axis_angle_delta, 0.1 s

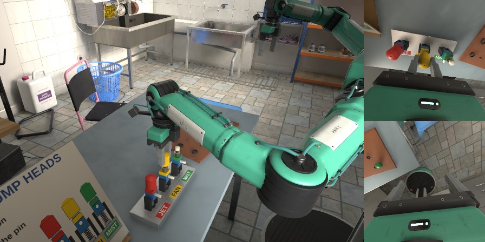R 549 -171 317, 0 0 -100, 0 -100 0, 110. L 475 600 148, 0 -1 -100, 28 -96 1, 30. Camera 30 1045 642, 56 -66 -50, -75 -66 3

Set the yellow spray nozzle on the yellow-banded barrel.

right position: 0.0 0.0 0.0; rotation: 0.70 -0.71 0.04 0.1
left position: -0.1 0.0 -0.9; rotation: 0.13 -0.97 0.21 0.1; gripper: 2.6
